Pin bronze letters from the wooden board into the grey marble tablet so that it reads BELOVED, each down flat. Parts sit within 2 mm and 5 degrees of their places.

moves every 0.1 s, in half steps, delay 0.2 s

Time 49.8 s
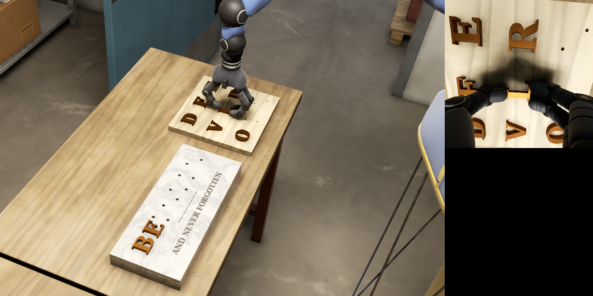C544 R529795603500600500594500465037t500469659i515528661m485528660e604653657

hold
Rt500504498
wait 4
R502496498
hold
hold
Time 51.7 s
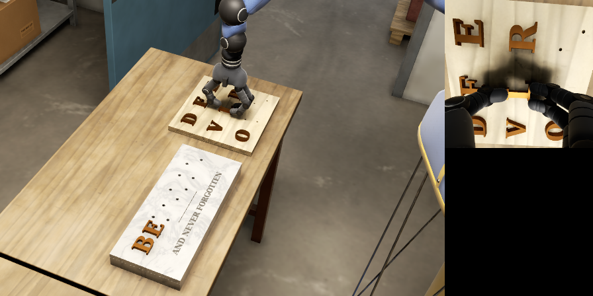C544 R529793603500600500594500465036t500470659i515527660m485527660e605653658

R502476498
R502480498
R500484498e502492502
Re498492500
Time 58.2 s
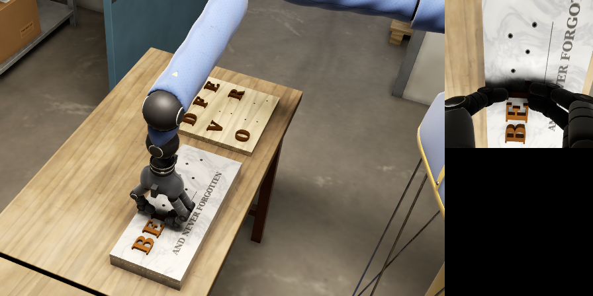C544 R487789481500600500593500465036t500470659i515527660m485527660e534658570

R502498498
hold
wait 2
Rt500505498i500496499m500496499
Rt500501500i500499500m500499500
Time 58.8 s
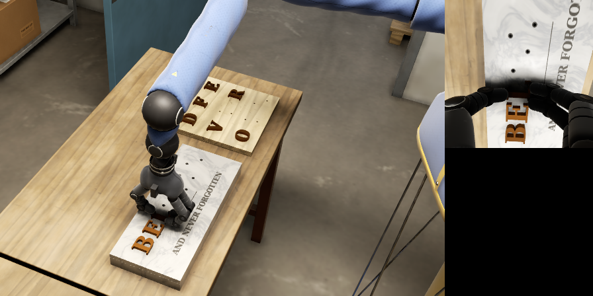C544 R487789481500600500593500465036t500469659i515527660m485527660e534658570

Rt500499500i500501500m500501500
Rt500497500i500503500m500503500
Rt500496500i500505500m500505500
Rt500494501i500508502m500508502
Rt500495502
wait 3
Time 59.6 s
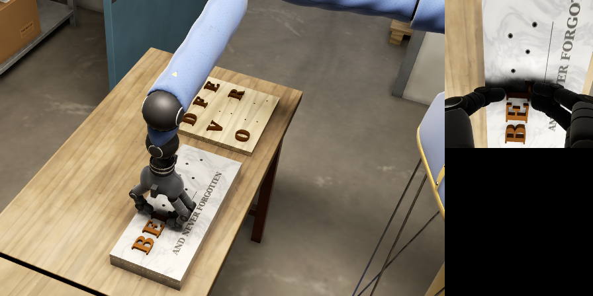C544 R487789481500600500593500464049t500464660i515535661m485535661e534658570

R502496500
hold
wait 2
R502486498
R504474500
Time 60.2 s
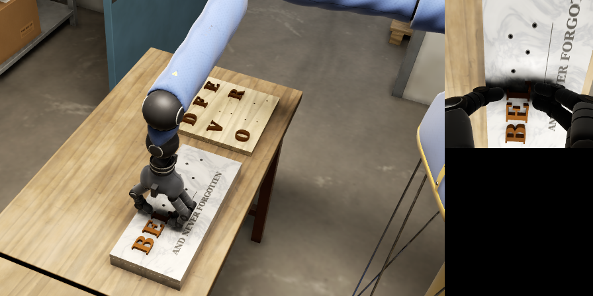C544 R487789482500600500593500464052t500462661i515536662m485536662e534658570

R511458509498500504500
R520448524499500508500
R536448549497500516500
R550456572496500522500
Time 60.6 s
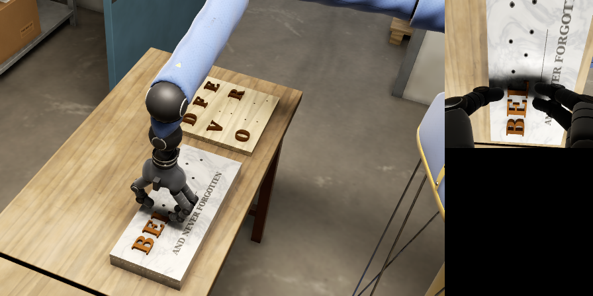C544 R488783484498600499593502464052t500462661i515536662m485536662e535655573

R559468586494500527500e558484628
R561476591496500530500e566488627
R563484589498500530500e570494617
R563490589500500528500
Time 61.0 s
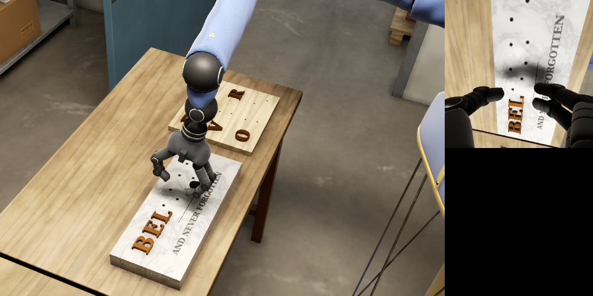C544 R498774500480598496592518464052t500462661i515536662m485536662e544649596

R561490589502500526500
R563496589504500522500
R563500591507500515500e573512586
R559500590509502507500e570502573
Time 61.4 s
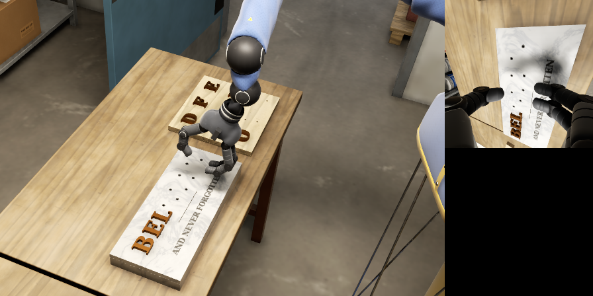C544 R511772520460591496586537464052t500462661i515536662m485536662e559649620

R557502590508502497500e574496570
R557506588507502487500e571496565
R555508590506502475500e567492557
R555514590505500467500e566492551
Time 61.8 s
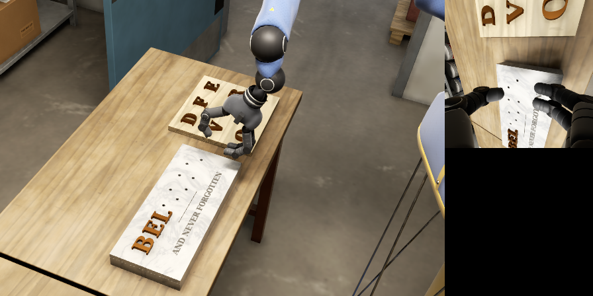C544 R523773541457590501584541465052t500462661i515536662m485536662e574650636

R553518590503500464500
R551522584499502464500
R544528575497500466500
R535534563495500468500
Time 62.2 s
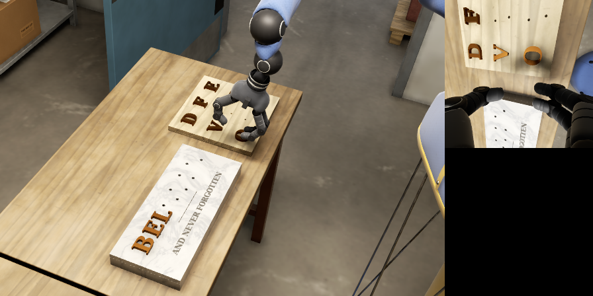C544 R535777561478597504592522466052t500462661i515536662m485536662e589648648

R525538542496500476500e517508511
R516538525497500484500e502512502
R509528511499500492500
R504518504
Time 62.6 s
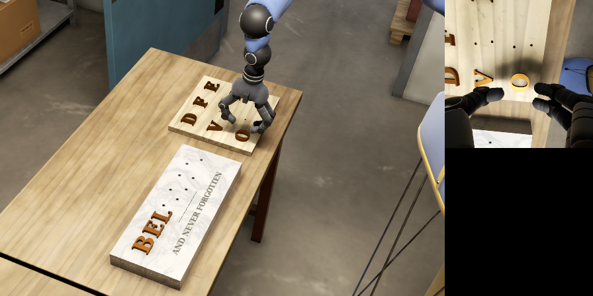C544 R542785573498600500594502466052t500462661i515536662m485536662e598650654

R502510500
hold
hold
hold
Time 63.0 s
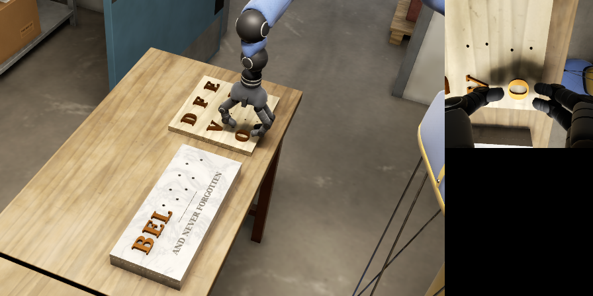C544 R542789574500600500594500466052t500462661i515536662m485536662e597652653

hold
R502502496500502500500
R500508494
R500514494
R500518496
R502516498
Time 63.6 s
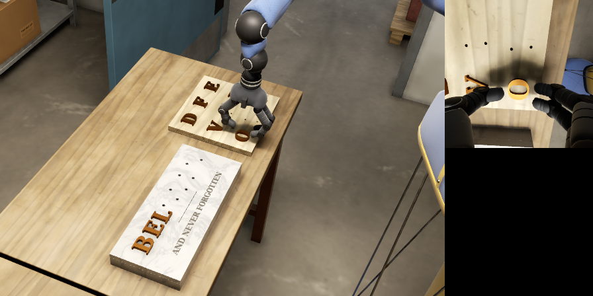C544 R542790574500600500594500465052t500462661i515536662m485536662e596653653

R502512498
R502508498
R502504498
hold
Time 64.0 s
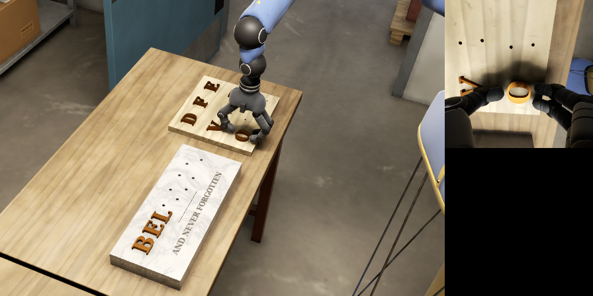C544 R542794573500600500594500465052t500462661i515536662m485536662e595655652

hold
Rt500505497i500496498m500496498
Rt500506497i500495498m500495498
hold
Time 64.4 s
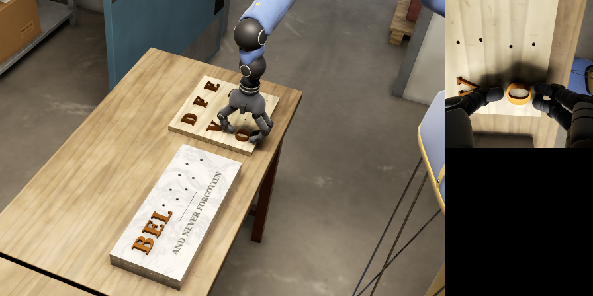C544 R542795573500600500594500465052t500462661i515536662m485536662e595655652

Ri500495500m500495500
Ri500495500m500495500
Rt500507500i500495500m500495500
Rt500506501i500495500m500495500
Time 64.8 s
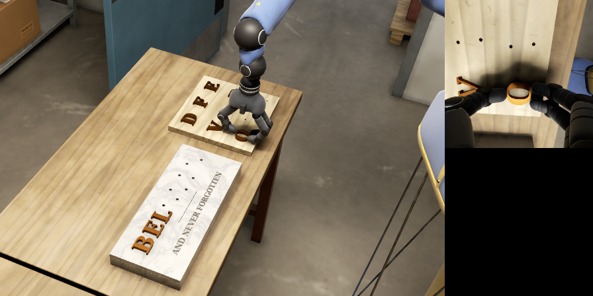C544 R542795573500600500594500465040t500468658i515530660m485530660e595655652

Rt500499500i500499500m500499500
Rt500501498i500497498m500497498
Rt500504497i500495497m500495497
Rt500508496i500494497m500494497
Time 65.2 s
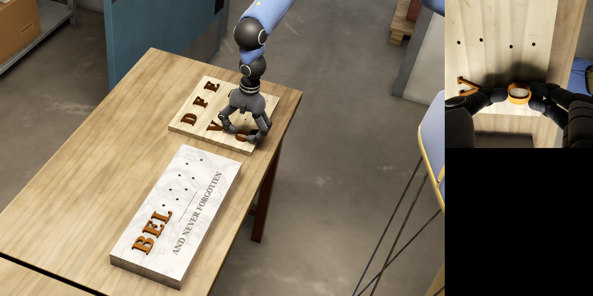C544 R542795573500600500594500465036t500469659i515528661m485528661e595655652

Rt500508497
Ri500493498m500493498
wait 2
R502496498
R502494498
R502490498
R502486498
R502480498
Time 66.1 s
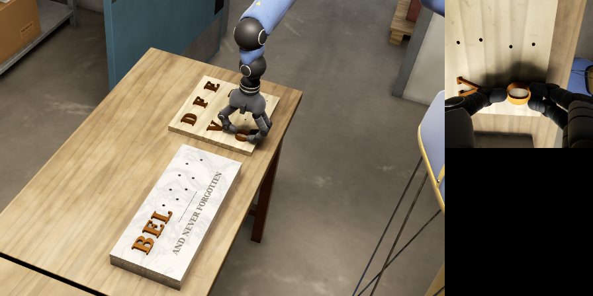C544 R542795573500600500594500465036t500469659i515527660m485527660e595655652

R502478498
R502474498
R502474498e502488502
R502478498e500488500
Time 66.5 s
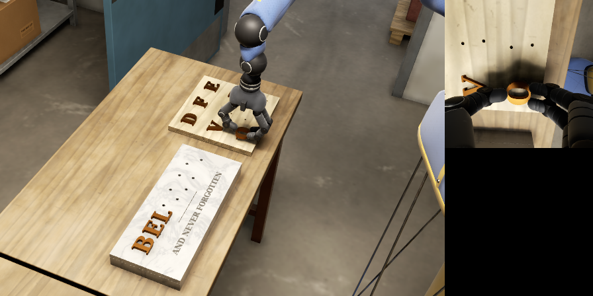C544 R542792573500600500594500465036t500469659i515527660m485527660e596654653

R502484498
hold
hold
hold
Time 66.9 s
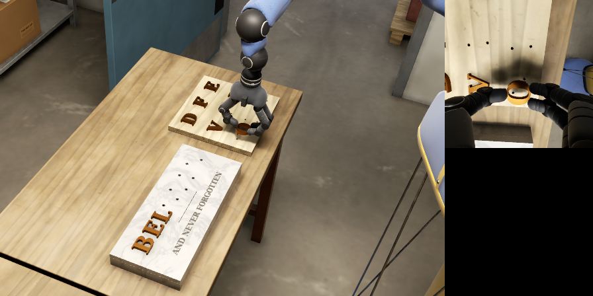C544 R542788573500600500594500465036t500469659i515527660m485527660e596652653

R502486496
R500474494
R493458485502500506500
R486448473503500512500
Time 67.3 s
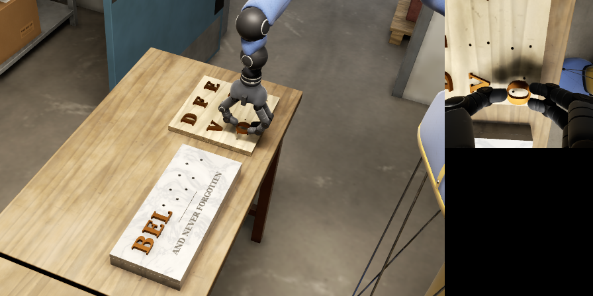C544 R542786573500600500594500465036t500469659i515527660m485527660e597651653

R474440450506500520500
R465444433506500526500e464478477
R455452419505500532500e453480468
R451462416503500534500
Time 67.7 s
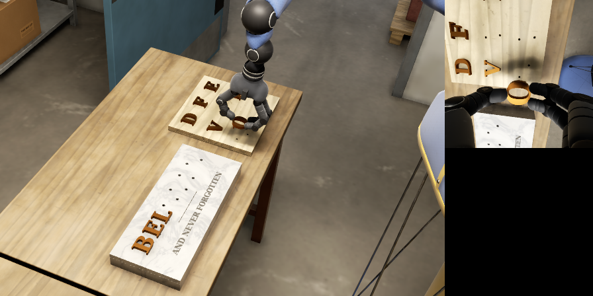C544 R537775565489599502593512465036t500469659i515527660m485527660e595648652

R451472412501498534500
R449476412496498530500
R449484412494498521500e446504456
R447486410493498513500
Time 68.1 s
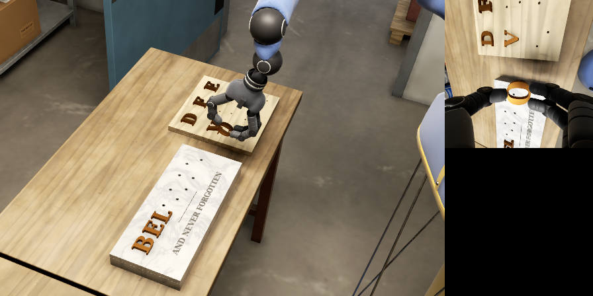C544 R526768547465594503588534466036t500469659i515527660m485527660e582645643

R443490408494498500500
R443496410495498488500
R441500408494498480500e434498425
R443504410496498474500e433498417
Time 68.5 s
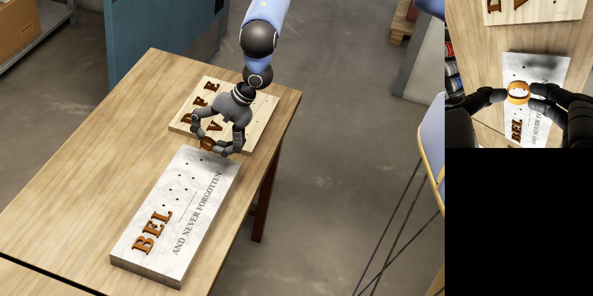C544 R513766528461592499587536465036t500469659i515527660m485527660e568645629

R441508412498500470500e430498403
R443516414502500470500
R450522424504500472500
R459526435504500474500
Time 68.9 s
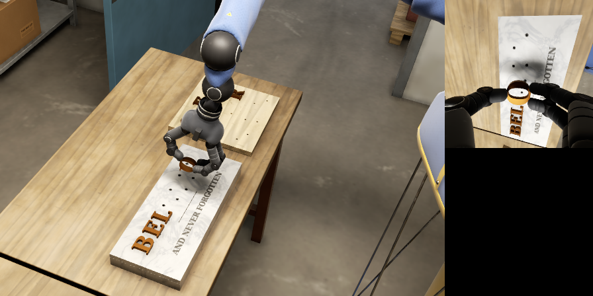C544 R501769509481598497592517465036t500469659i515527660m485527660e552643609

R473532458502500480500
R484534473501500488500
R495526488502500496500
R502518496
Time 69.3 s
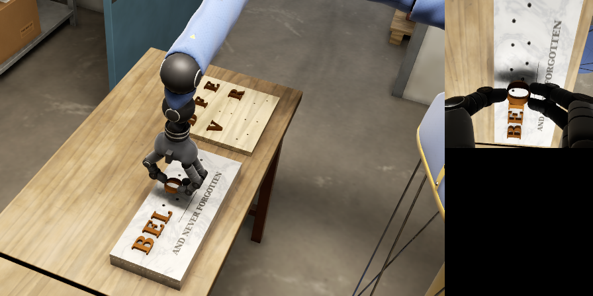C544 R493776497499600499594501465036t500469659i515527660m485527660e540648588

R502514498
R502512498
R502508498
R502504498
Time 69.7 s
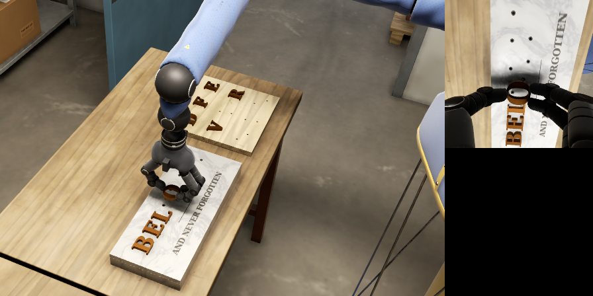C544 R493781496500600500594500466036t500469659i515527660m485527660e539651585

R502502498
R502502500
hold
R502498498
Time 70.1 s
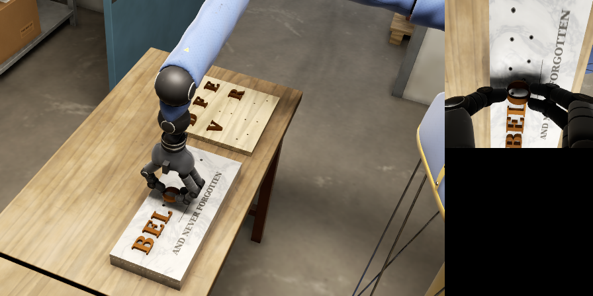C544 R493782496500600500594500466036t500469659i515527660m485527660e539653584

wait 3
R502498498
R500502496
R500506494
R500508496500502500500
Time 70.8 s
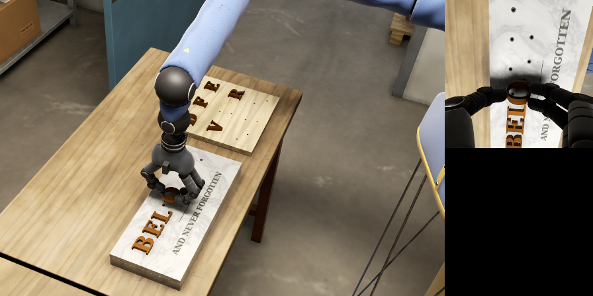C544 R493783496500600500594500466036t500469659i515527660m485527660e539653584

R502508498
R502506498e498506496
R502506498e496504494
R502508498e496506494
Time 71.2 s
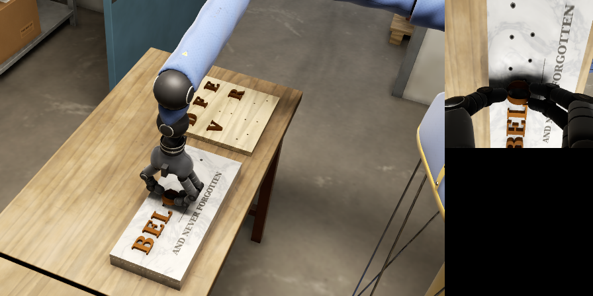C544 R492785495500600500594500465036t500469659i515527660m485527660e538655584

R502508498
R502508498
R502506498
R502506498
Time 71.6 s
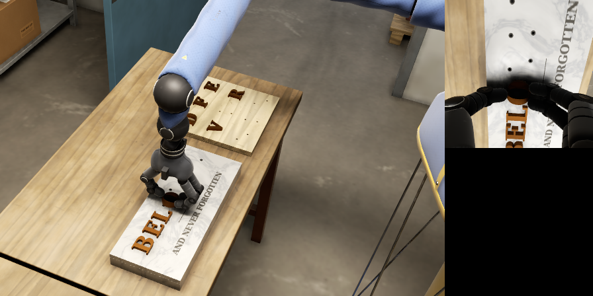C544 R492787495500600500594500465036t500469659i515527660m485527661e538655583

R502504498
R502504498
R502496498
hold
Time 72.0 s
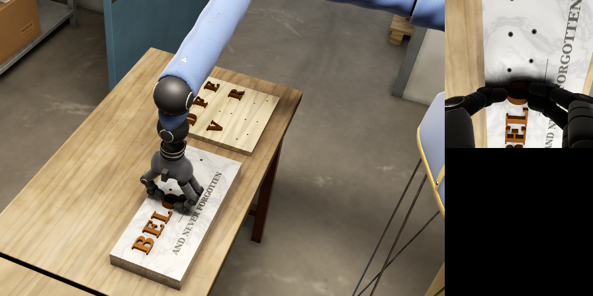C544 R492789495500600500594500465036t500469659i515527660m485527660e538656583

hold
hold
hold
hold
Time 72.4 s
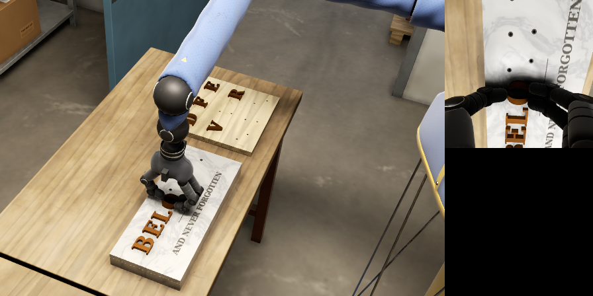C544 R492789495500600500594500465036t500469659i515527661m485527661e538656583

Rt500505498i500497499m500497499
Rt500501500i500499500m500499500
Rt500498500i500501500m500501500
Rt500497500i500503500m500503500
Rt500495500i500505500m500505500
Rt500494502i500509502m500509502
Rt500496502i500507502m500507502
Rm500504501
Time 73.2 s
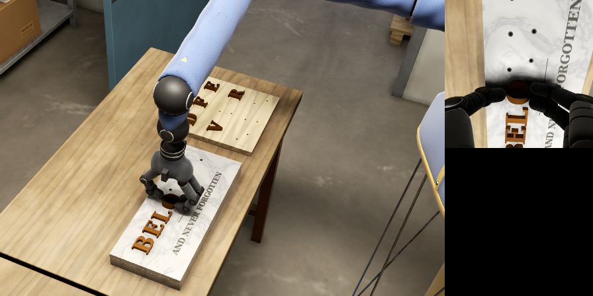C544 R492789495500600500594500465043t500465659i515530661m485530661e538656583

hold
hold
R502488498t500501500
R502476500
R507458507498500504500
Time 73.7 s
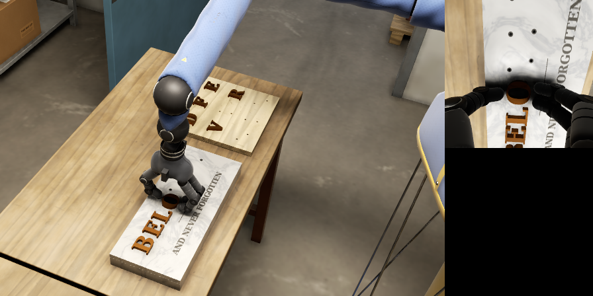C544 R492789495500600500594500465052t500462661i515536663m485536662e538656583

R512446519499500512500
R522446546498500520500
R532454572496500526500
R539466589497500532500e568484619
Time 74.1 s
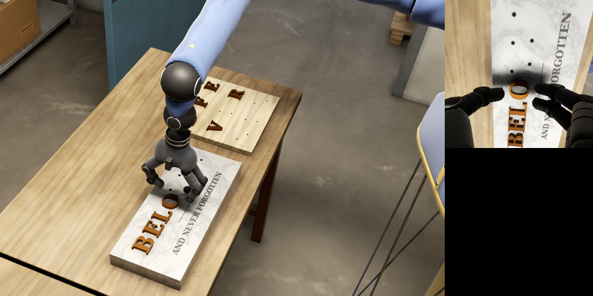C544 R493780498493600499593506465051t500463661i515536663m485536662e540652588

R542476593499500534500e576486616
R540482593501500534500
R540490593504500530500
R540494593506500524500
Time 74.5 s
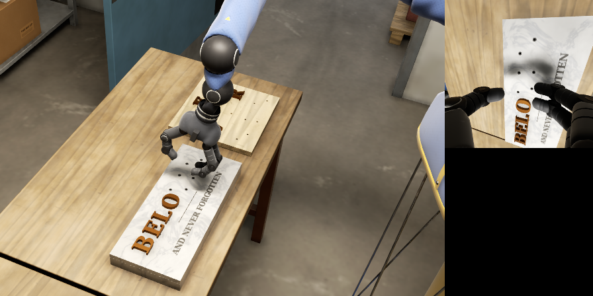C544 R500773518470595497589527464051t500463661i515536663m485536662e554646613

R538498595507500515500e579510584
R536500595508502503500e570502569
R536504595507502493500e567498561
R534508596507502481500e564496553
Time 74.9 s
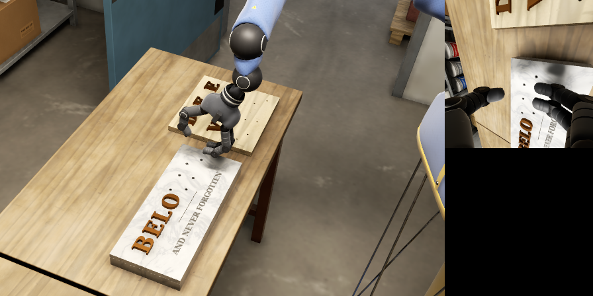C544 R508772540455590501584542466051t500463661i515536663m485536662e571648633

R532512596504502472500e554492542
R531518590501502466500
R529524588499500462500
R524530576495500462500
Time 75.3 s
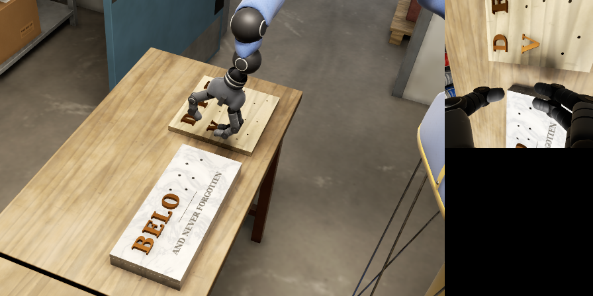C544 R515775561469595505589530466051t500463661i515536663m485536662e584647644

R517536561493500466500
R511538539496500474500
R508536523497502482500e487512493
R505526508e489508493
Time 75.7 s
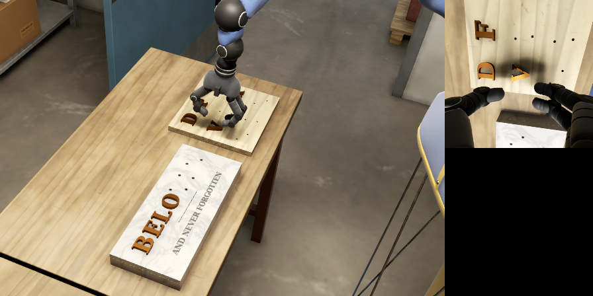C544 R520783577494600501594506466051t500463661i515536663m485536662e590648649

R502516500500500498500
R504510498
hold
hold
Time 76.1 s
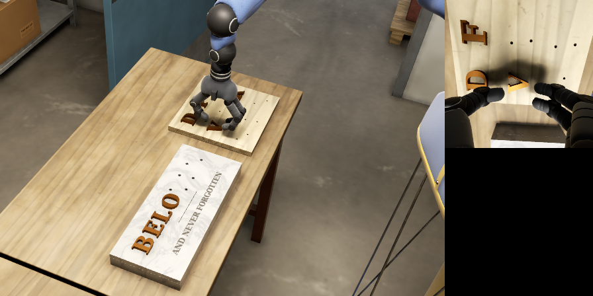C544 R520789579500600500594500466051t500463661i515536663m485536662e588650647

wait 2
R502502498
R502508498
R500514498500502500500
R500516498
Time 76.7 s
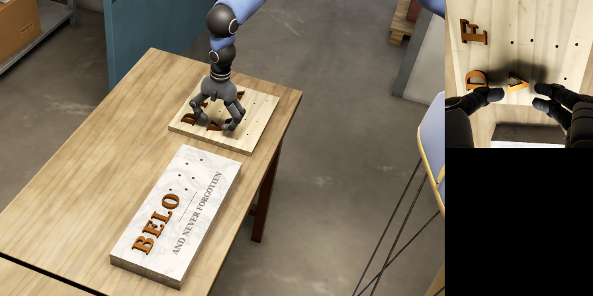C544 R520790579500600500594500466051t500463661i515536663m485536662e587651647

R502516498
R502512498
R502508498
hold
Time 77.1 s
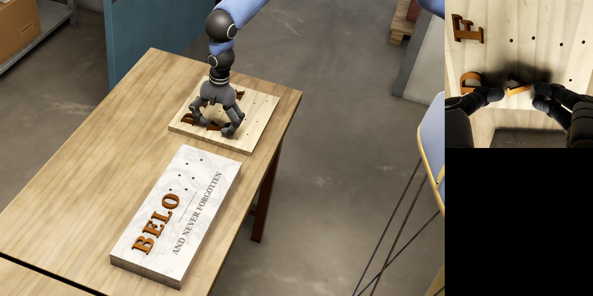C544 R520794579500600500594499465051t500463661i515536663m485536662e586653646

hold
R502498500t500504498i500496498m500496498
Rt500512498i500488498m500488498
hold
Ri500494499m500494499
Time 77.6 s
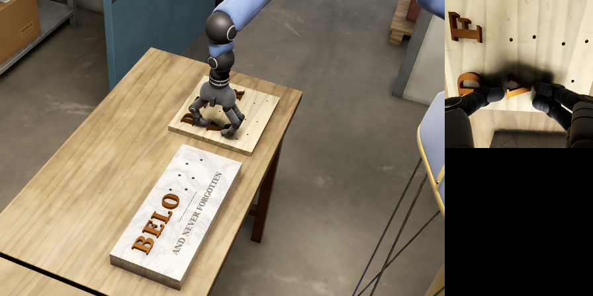C544 R520795579500600500594500465050t500464660i515536662m485535662e586654646

Rt500502499i500498498m500500499
Rt500504498i500496498m500500499
hold
Rt500504498
Rt500505497i500495498m500498499
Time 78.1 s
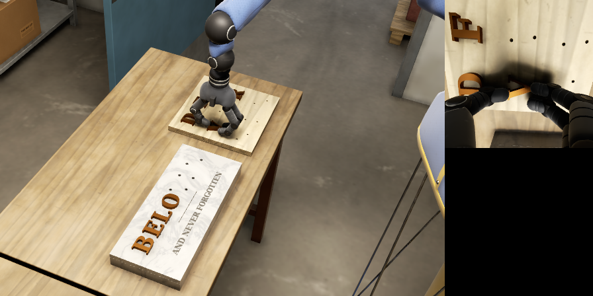C544 R520795579500600500594500465034t500472659i515529661m485525659e586654646

Ri500494498
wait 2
R502496498
R502494498
R502490498
R502486498
R502480498t500503499i500495499m500501501
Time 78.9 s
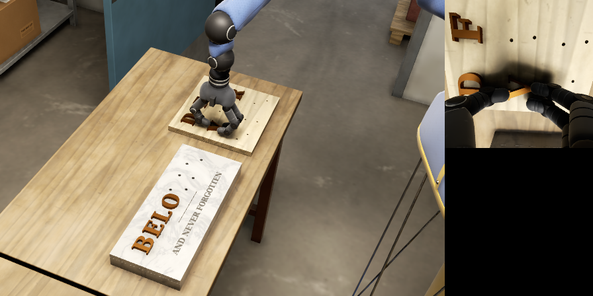C544 R520795579500600500594499465033t500472659i515530661m485524659e586654646

R504476498t500502499i500496498
R502474498i500495498
R500474498t500503499
R500480498t500504499
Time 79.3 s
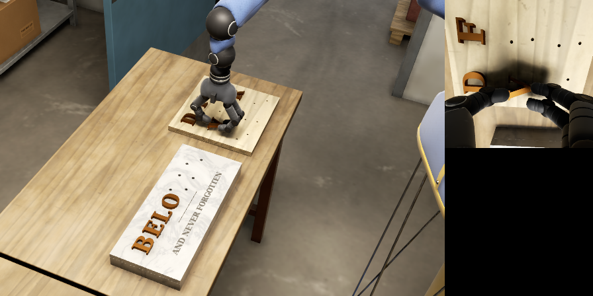C544 R520791579500600499594500465033t500472659i515530661m485525659e587652647

R502486498t500504498i500494498m500499499
Rt500505498
R502494498
hold
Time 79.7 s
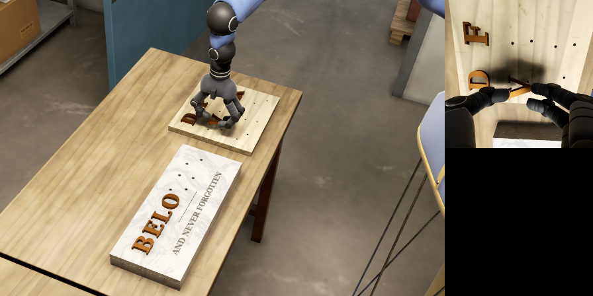C544 R520788579500600499594500465033t500472659i515530661m485524659e588651647

Rt500505498i500493497m500499500
R502496496
R502488496
R502476494502500502500e502488502
R499458486502500506500e502480500
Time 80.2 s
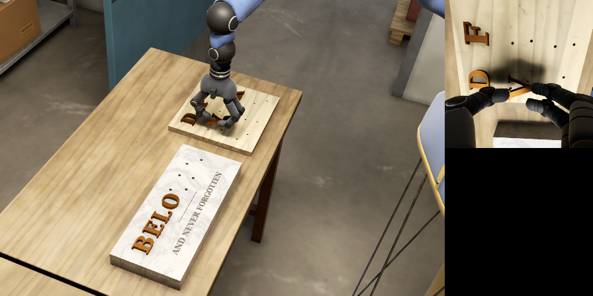C544 R520787579500600500594500465032t500472659i515530661m485523659e588651647

R496446474503500512500e508478505
R490440453506500522500t500503498i500494497m500501500
R483438433506502530500t500502499i500495498m500502501
R479450417505502534500
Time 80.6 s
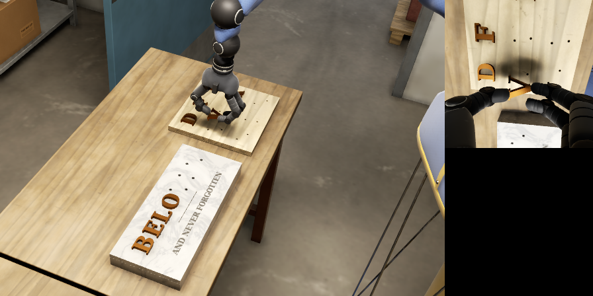C544 R519778575493600501593507465032t500472659i515530661m485523659e589647648

R477460408503500536500t500503498i500495498e468496476
R472470404501500534500t500504498i500494498e459500469
R470478402498500528500m500499499e453502462
R472486402495500514500t500505498e446504454
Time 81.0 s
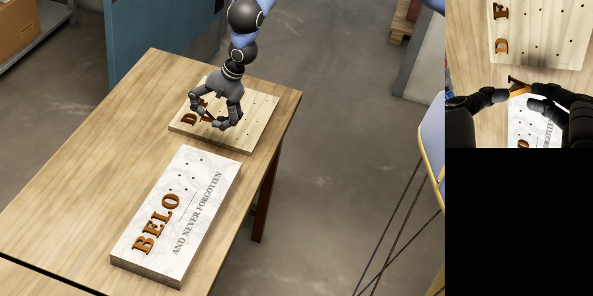C544 R513769557469595504588531465033t500472659i515530661m485525659e584644644

R470488402492498503500i500493497m500498499e440504447
R468496400493498489500e432498433
R466502400492500479500e425498420
R464508405496500470500e425502412
